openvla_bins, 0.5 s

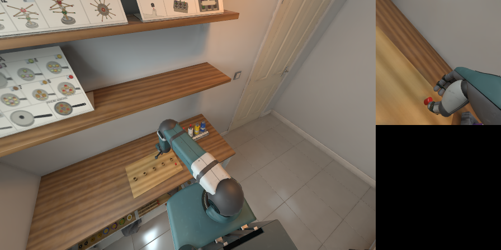R -243 237 1111, 0 65 76, -61 -60 51, 27, tips 15 26 124, 21 68 125, 4 68 125. Base. Camera 1059, 0 -65 -76

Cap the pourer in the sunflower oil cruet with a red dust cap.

128 141 144 128 128 128 70 128 128 128 128 128 128 128 127 128 128 128 128
